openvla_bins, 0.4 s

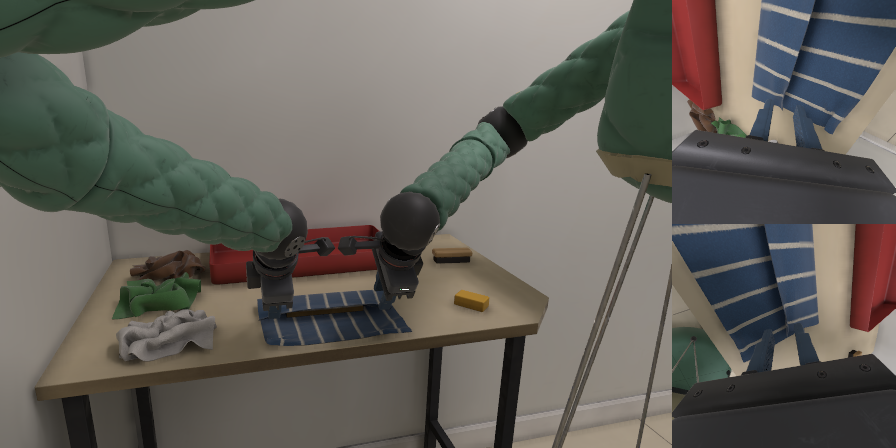R 86 130 863, -12 64 76, -18 -76 62, 29. L -111 141 834, -13 64 76, 18 77 -62, 29. Base. Camera 417, 0 -96 -28

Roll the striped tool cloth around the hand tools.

133 133 115 81 131 119 79 134 135 108 81 131 118 78 128 128 128
